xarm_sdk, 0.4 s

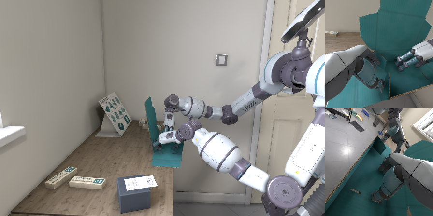R 712 -315 803, 14 -1 -99, 17 99 1, 90, tips 21 3 153, 30 113 155, 6 113 154. L 719 -138 826, -8 -62 -78, -99 12 0, 62, tips 21 -20 154, 29 -103 156, 6 -103 153. Base. Camera 793 1027 1333, -3 -97 -24, -100 3 1
right.set_servo_cartesian([711.9, -315.2, 803.1, 179.3, 7.9, 170.2])
right.set_gripper_position(640)
right.move_thumb(21.3, 3.3, 153.4)
right.move_index(29.7, 113.3, 154.5)
right.move_middle(5.7, 113.3, 154.3)
left.set_servo_cartesian([719.1, -137.6, 826.3, -179.9, -38.7, -97.0])
left.set_gripper_position(445)
left.move_thumb(20.8, -20.4, 154.3)
left.move_index(29.3, -103.1, 155.9)
left.move_middle(5.6, -103.1, 153.5)
base.move(0.0, 0.0, 0.0)

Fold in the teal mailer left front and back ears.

right.set_servo_cartesian([712.4, -315.7, 785.1, 177.4, 7.4, 170.1])
right.set_gripper_position(536)
right.move_thumb(25.5, 9.5, 154.1)
right.move_index(29.8, 111.0, 154.9)
right.move_middle(5.7, 113.5, 154.3)
left.set_servo_cartesian([719.5, -153.5, 824.1, -180.2, -38.7, -97.0])
left.set_gripper_position(455)
left.move_thumb(21.6, -17.3, 154.0)
left.move_index(29.1, -103.0, 155.3)
left.move_middle(5.6, -106.6, 154.5)
base.move(0.0, 0.2, 0.0)
